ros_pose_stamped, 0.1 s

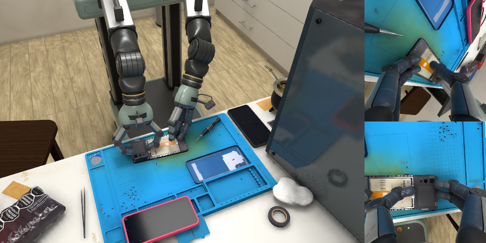R 713 -253 19, 35 -11 -93, -7 -99 9, 37, tips 0 -27 130, 12 24 129, -12 29 131. L 705 -144 35, 38 -49 -79, 49 -62 62, 16, tips 0 17 145, 12 -16 147, -12 -16 147. Camera 1240 -338 660, -65 26 -71, 38 93 0
right_pose: {position: {x: 0.7129, y: -0.2532, z: 0.0190}, orientation: {x: 0.982, y: -0.025, z: 0.182, w: 0.052}}
right_gripper: {position: 0.0369}
right_thumb: {thumb_x: 0.0000, thumb_y: -0.0275, thumb_z: 0.1297}
right_index: {index_x: 0.0115, index_y: 0.0240, index_z: 0.1295}
right_middle: {middle_x: -0.0115, middle_y: 0.0289, middle_z: 0.1310}
left_pose: {position: {x: 0.7053, y: -0.1444, z: 0.0345}, orientation: {x: 0.892, y: 0.310, z: 0.107, w: 0.309}}
left_gripper: {position: 0.0162}
left_thumb: {thumb_x: 0.0000, thumb_y: 0.0170, thumb_z: 0.1455}
left_index: {index_x: 0.0115, index_y: -0.0163, index_z: 0.1467}
left_middle: {middle_x: -0.0115, middle_y: -0.0162, middle_z: 0.1466}

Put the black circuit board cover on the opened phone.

right_pose: {position: {x: 0.7130, y: -0.2524, z: 0.0145}, orientation: {x: 0.983, y: -0.017, z: 0.178, w: 0.050}}
right_gripper: {position: 0.0225}
right_thumb: {thumb_x: 0.0000, thumb_y: -0.0238, thumb_z: 0.1279}
right_index: {index_x: 0.0115, index_y: 0.0242, index_z: 0.1296}
right_middle: {middle_x: -0.0115, middle_y: 0.0230, middle_z: 0.1291}
left_pose: {position: {x: 0.7056, y: -0.1446, z: 0.0337}, orientation: {x: 0.892, y: 0.310, z: 0.107, w: 0.309}}
left_gripper: {position: 0.0164}
left_thumb: {thumb_x: 0.0000, thumb_y: 0.0178, thumb_z: 0.1456}
left_index: {index_x: 0.0115, index_y: -0.0170, index_z: 0.1463}
left_middle: {middle_x: -0.0115, middle_y: -0.0167, middle_z: 0.1461}
